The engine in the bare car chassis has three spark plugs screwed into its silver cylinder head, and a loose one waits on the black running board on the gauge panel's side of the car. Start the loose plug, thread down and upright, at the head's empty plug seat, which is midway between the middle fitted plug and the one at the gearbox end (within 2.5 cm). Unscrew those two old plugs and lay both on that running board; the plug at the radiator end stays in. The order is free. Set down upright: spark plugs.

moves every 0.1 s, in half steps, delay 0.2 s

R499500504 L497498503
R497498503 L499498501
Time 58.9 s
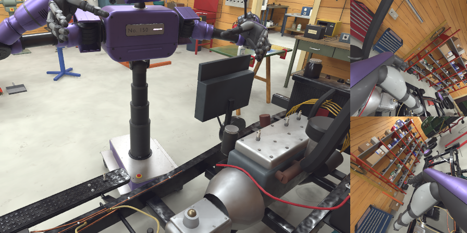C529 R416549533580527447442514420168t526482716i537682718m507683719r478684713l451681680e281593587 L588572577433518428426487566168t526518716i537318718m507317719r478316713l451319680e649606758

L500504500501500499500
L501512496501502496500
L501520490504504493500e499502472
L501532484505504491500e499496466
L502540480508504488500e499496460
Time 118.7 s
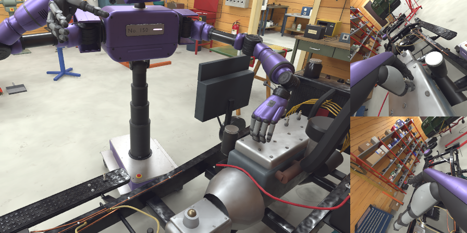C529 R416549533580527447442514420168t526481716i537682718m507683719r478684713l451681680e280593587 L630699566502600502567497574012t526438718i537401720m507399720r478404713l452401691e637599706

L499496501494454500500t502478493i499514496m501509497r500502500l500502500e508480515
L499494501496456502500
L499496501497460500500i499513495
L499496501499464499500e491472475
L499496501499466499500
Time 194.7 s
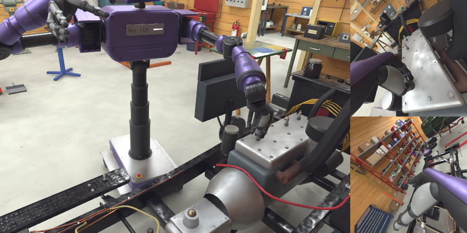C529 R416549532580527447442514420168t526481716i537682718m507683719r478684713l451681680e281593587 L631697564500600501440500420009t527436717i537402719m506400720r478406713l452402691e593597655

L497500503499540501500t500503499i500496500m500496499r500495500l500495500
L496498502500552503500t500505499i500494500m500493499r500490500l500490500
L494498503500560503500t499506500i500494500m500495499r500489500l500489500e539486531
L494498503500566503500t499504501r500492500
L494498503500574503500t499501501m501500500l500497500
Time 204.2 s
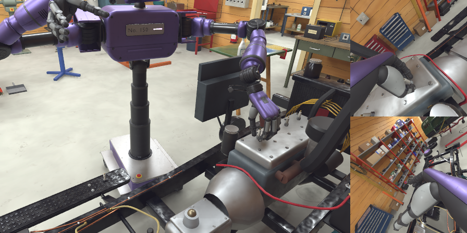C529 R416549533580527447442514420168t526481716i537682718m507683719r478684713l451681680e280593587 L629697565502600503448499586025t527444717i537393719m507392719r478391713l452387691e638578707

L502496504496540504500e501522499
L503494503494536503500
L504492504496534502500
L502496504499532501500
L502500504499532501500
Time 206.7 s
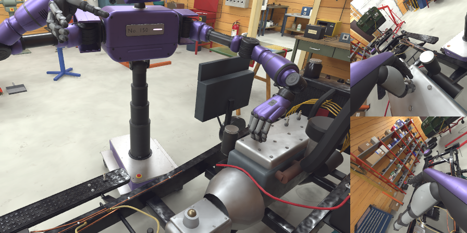C529 R416549532580527447442514420168t526481716i537682718m507683719r478684713l451681680e281594586 L631697567500600500590500543022t527443717i537395720m507394719r478393713l451390691e626603688

L497496503497458500500m500505500r500505500l500506500e521502533
L499496504496448502500t500501500m500505500r500505500l501506500
L497492503494442503500t500496498i500504499m500501499r500504500l501503500
L497494503494442503500t501487496i500508498m500503498r500503500e523486543
Re519510482 L497494503494446500500t501479494i499512496m501505497
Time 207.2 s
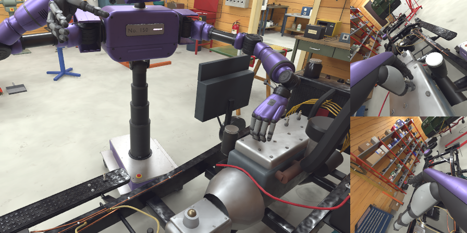C529 R416549532580527447442514420168t526481716i537682718m507683719r478684713l451681680e281593587 L630697566502600502567497574015t527441718i537398720m507401720r478402713l452401691e637599706

L497494503494452500500t502479494m501507497
L497492500496458502500t502480494i499511497r500501500l500501500
L497492500497462500500m500508497
L497494500497464500500
L497494500499466499500t503480494
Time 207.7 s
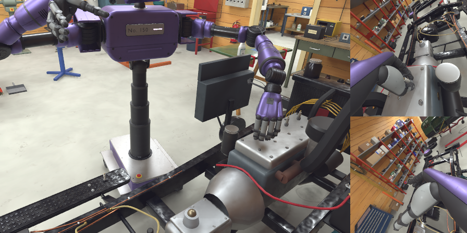C529 R416549533580527447442514420168t526481716i537682718m507683719r478684713l451681680e281593587 L630697566500600501525499597010t526437717i537401719m507400720r478405713l452402691e642587716

L497494500499468499500e483468465
L497494500500468497500
L497494500501466499500
L497496500501464499500e487512466
L497496500503462497500e489530465
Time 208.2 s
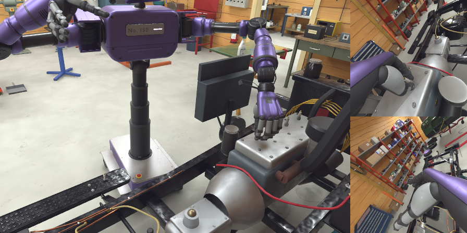C529 R416549533580527447442514420168t526481716i537682718m507683719r478684713l451681680e281593587 L630697566500600500495500600010t526437717i537401720m507400720r478405713l452402691e641577715

L497496500503456497500e489542462
L499496499501450499500
L499496499501442499500
L500496497503434497500
L501496496504422498500
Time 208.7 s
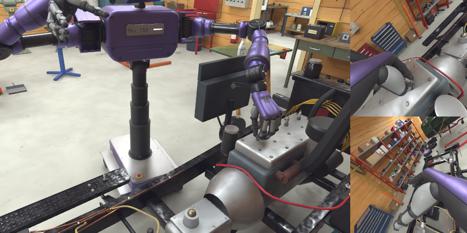C529 R416549532580527447442514420168t526481716i537682718m507683719r478684713l451681680e281593587 L630697566499600499450500586010t526437717i537401720m507400720r478405713l452402691e639580710

L501496496504412498500e433516378
L501496496506404497500
L503496497506400497500t505479493i499510496e401530354
L503496497507404498500
L503496497508410497500e386550367
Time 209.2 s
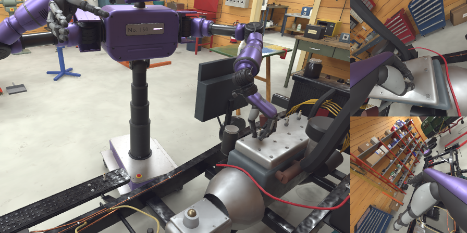C529 R416549533580527446442514420168t526481716i537682718m507683719r478684713l451681680e281593587 L630697565498600498402499522010t525438717i537402719m507400720r478405713l452402691e626583686

L501496499507418496500e382544380
L501494501506426497500
L500494503503438497500
L500496506503446497500
L499492507503454497500
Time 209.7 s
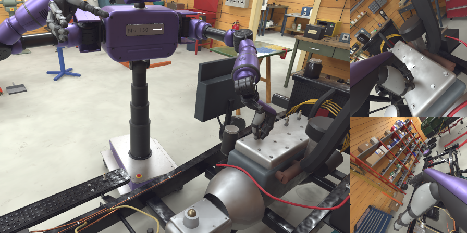C529 R415549532580527446441514420168t526481716i537682718m507683719r478684713l451681680e281593586 L631697564498600500417498445009t527436717i537403719m506400720r478405713l452402691e604592663

L497488509501464499500
L497488509500478497500
L496488510500492497500t503482494m501510495
hold
L497488509
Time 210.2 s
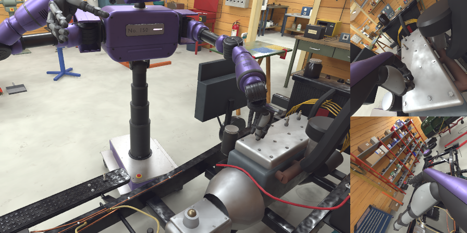C529 R416549532580527447442514420168t526481716i537682718m507683719r478684713l451681680e281593587 L631697564499600501441500420009t527436717i537402719m506399720r478405713l452402691e592598654

L497488509500500500500
hold
hold
L499492507500506500500t501491497i500505498m501505497
L497496506500514500500t500501500i500501500m500501500
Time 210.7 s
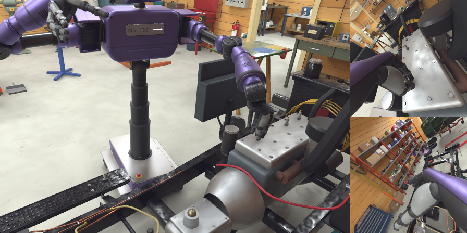C529 R416549532580527447442514420168t526481716i537682718m507683719r478684713l451681680e281593587 L631697564499600501440500420009t528436717i537402719m506399720r478405713l452402691e592598655

L497496506500524500500t500502500i500498500m500498500r500498500l500498500e491502497
L497496503499534501500t500502500i500497500m500497500r500497500l500497500
L497498500499546501500t500503500i500496500m500496500r500495500l500495500
L497500503500554503500t499506500i500493500m500493500r500490500l500490500e532488524
L496500504500564503500t499504500i500494500m500495499r500489500l500489500
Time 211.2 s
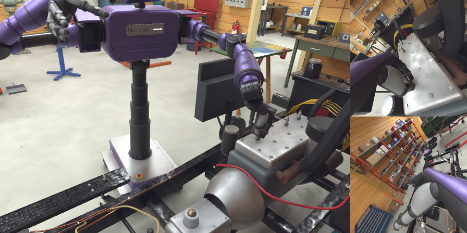C529 R416549532580527447442514420168t526481716i537682718m507683719r478684713l451681680e280593587 L632696564501600500424500435014t528439717i537400719m507397720r478403713l452400691e603592662

L494496503500572503500
L493498504500580503500t499501500i500498500e557482559
L495498506500592503500m500501500e566478575
L496498507499600504500e573484589
L495498509500602506500e570498598
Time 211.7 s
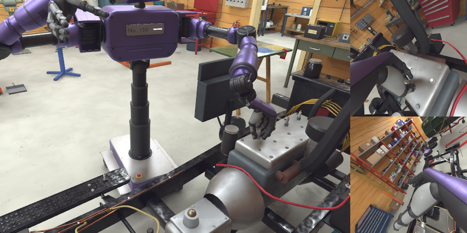C529 R416549532581527447442514419168t526481716i537682718m507683719r478684713l451681680e280593587 L631697564502600501400502498025t527444717i537393719m507391719r478391713l452388691e621581681

L495496509497596506500e560506591
L497496509496584504500e547512579
L497496509496574504500e535520562
L499498507496566504500e523518543
Re521512481 L500498506495558506500e511506524
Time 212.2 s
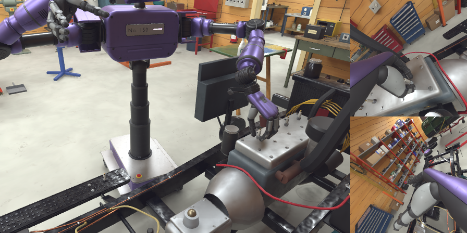C529 R416549533580527447442514420168t526481716i537682718m507683719r478684713l451681680e280593587 L630696565502600503437499578026t526444717i537392719m507392719r478391713l452388691e637578706

L502498507496550504500
L502496504496542504500
L502496504496538504500
L502496504497534503500
L502498504497532503500e498536485
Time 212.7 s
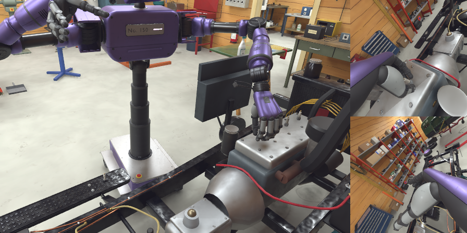C529 R416549533580527447442514420168t526481716i537682718m507683719r478684713l451681680e281593587 L629697566501600502485498599025t526444717i537392719m507392719r478391713l452388691e640578714

L500498503497532503500
L502498504499534501500
L502498504499536501500
L500500506499538501500
L499500504500540503500
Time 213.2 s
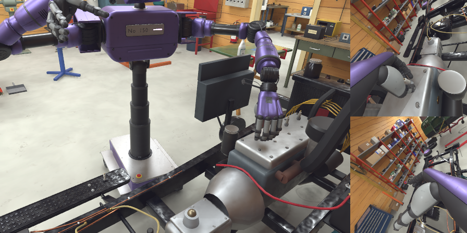C529 R416549532580527447442514420168t526481716i537682718m507683719r478684713l451681680e281594586 L630696566502600501517499599025t526444717i537392719m507392719r478391713l452388691e641584716

L500500503500544503500
L500500503500550503500e465556423
L499502504501554501500
L497500503501558501500
L499502504504558501500
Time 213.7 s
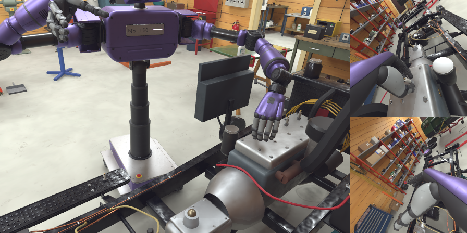C529 R416549533580527447442514420168t526481716i537682718m507683719r478684713l451681680e281593586 L631696566501600499561500579026t526444717i537392719m507392719r478391713l452388691e638599708

L499502504506552500500
L496500504506540500500
L492500506504526498500
L493500507506512497500
hold
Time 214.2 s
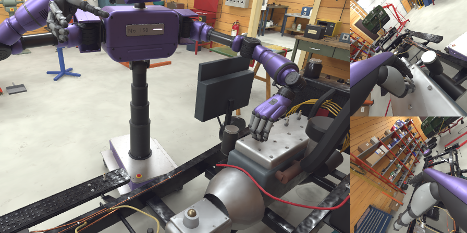C529 R416549532580527446442514420168t526481716i537682718m507683719r478684713l451681680e281593586 L631696566499600498591502542026t526444717i537392719m507392719r478391713l452388691e626604688

hold
hold
L496498504500494500500t500497501i500504501m500505500r500505500l500505500
L497498503499490499500e479504475
L499498504499486499500t500496500i500505500m500505500r500505500l500505500
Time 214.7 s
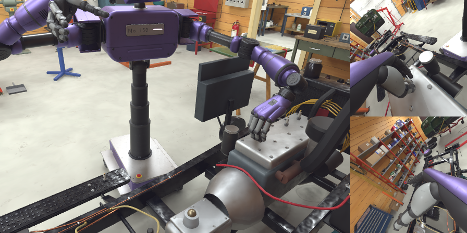C529 R416549532580527447442514420168t526481716i537682718m507683719r478684713l451681680e281593586 L631696567500600500592500540025t526444717i537393719m507393719r478391713l452388691e625604687

L499494501499480499500t500494500i500507500m500505500r500505500l500505500
L499496501499470501500i500506500m500505500r500505500l500505500
L499496501497458500500t500501500i500501500m500505500r500505500l500506500
L497496503496448502500t500501499m500501500r500505500l500506500
L497496503496442502500t501489497i499508498m501502499r500506500l500506500e527490550
